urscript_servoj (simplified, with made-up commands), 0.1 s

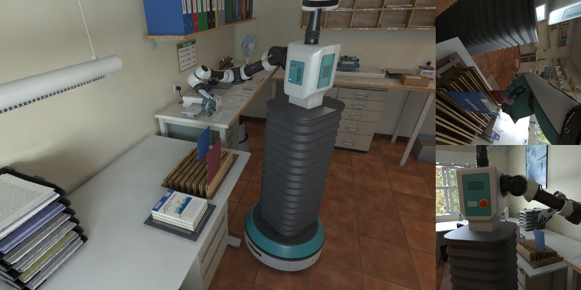R joints 11 61 105 111 -92 -117, 400 -325 315, 46 35 -82, -61 79 0, 14, tips 15 32 124, 21 61 125, 4 62 125, -12 62 122, -27 63 109. Torso joints 439. Base. Camera 1022 787 864, -45 -73 -51, -84 54 -4
servoj([0.1914, 1.0592, 1.8352, 1.9397, -1.6025, -2.0433])
rq_move(218)
set_thumb([0.015, 0.032, 0.124])
set_index([0.021, 0.061, 0.125])
set_middle([0.004, 0.062, 0.125])
set_ring([-0.012, 0.062, 0.122])
set_little([-0.027, 0.063, 0.109])
set_torso([0.439])
set_base([0.000, 0.000, 0.0000])

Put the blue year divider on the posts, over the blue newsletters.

servoj([0.1736, 0.9669, 1.7623, 1.8726, -1.6586, -2.1199])
set_index([0.021, 0.062, 0.125])
set_ring([-0.012, 0.061, 0.121])
set_little([-0.028, 0.063, 0.109])
set_base([0.000, 0.000, -0.0001])
